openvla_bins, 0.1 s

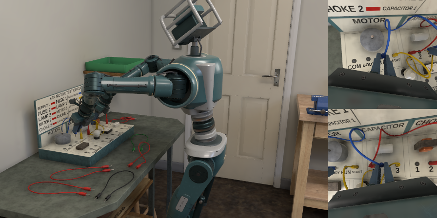R -388 64 1899, -50 80 32, 19 -26 95, 11. L -442 107 1745, -46 69 56, 63 -20 75, 11. Base. Camera 701, 1 -96 -27

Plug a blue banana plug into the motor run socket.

128 129 129 128 128 128 1 128 130 129 128 128 128 0 128 128 128
